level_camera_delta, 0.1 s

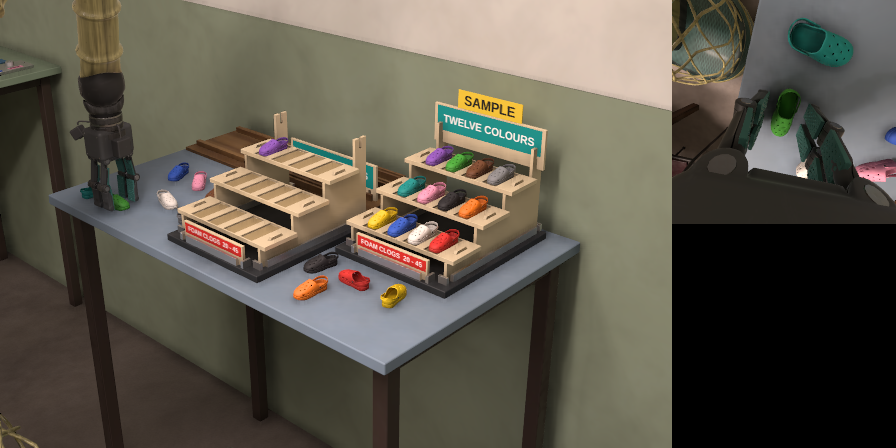R -453 768 1774, 1 100 0, 64 0 77, 48. Base. Camera 793, -1 43 90, 100 2 0

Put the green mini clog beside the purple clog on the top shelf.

R500500500500500500475 B500500500
